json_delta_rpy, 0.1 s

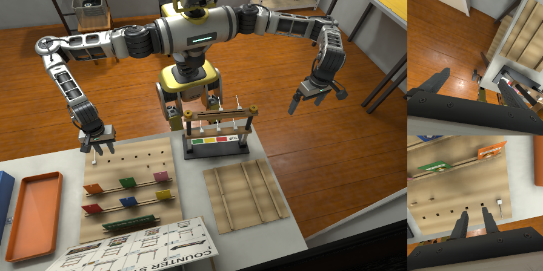R 270 -456 116, 8 -1 -100, -20 -98 0, 32. L 444 278 253, 0 0 -100, 0 -100 0, 110. Base. Camera 824 -310 898, -51 24 -83, 39 92 3

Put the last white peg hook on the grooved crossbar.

{"right": {"position": {"x": -8.0, "y": -17.5, "z": -12.9}}}
